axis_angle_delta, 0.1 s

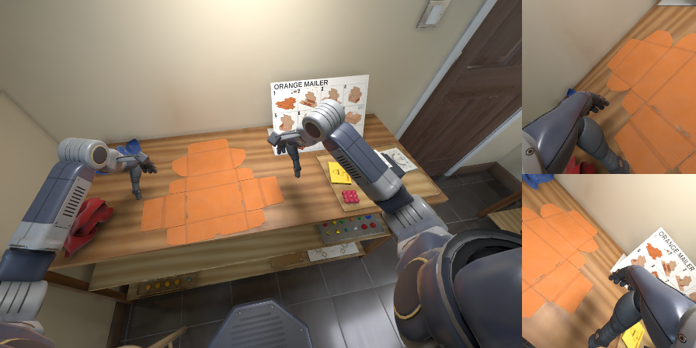R 522 -176 991, -10 -2 -99, 98 17 -10, 96, tips 15 -19 120, 21 102 125, 4 102 125, -13 103 122, -28 95 107. L 571 289 926, -14 2 -99, -98 15 14, 96, tips 15 19 119, 21 -103 125, 4 -103 125, -12 -102 122, -28 -99 105. Base. Head -10 52. Camera 108 -13 1475, 61 -11 -78, -18 -98 0

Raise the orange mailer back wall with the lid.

right position: 3.9 3.8 -3.2; rotation: -0.10 0.35 0.93 3.2; gripper: 9.0; thumb: 0.0 0.8 0.4; index: 0.0 -1.1 0.0; middle: 0.0 -1.1 0.0; ring: 0.0 -1.2 0.0; little: 0.0 -0.5 0.2
left position: 0.0 0.0 0.0; gripper: 8.9; thumb: 0.0 -0.8 0.4; index: 0.0 1.1 0.0; middle: 0.0 1.2 0.0; ring: 0.0 1.2 0.0; little: 0.1 0.7 0.3
base: 0.0 0.0 0.0
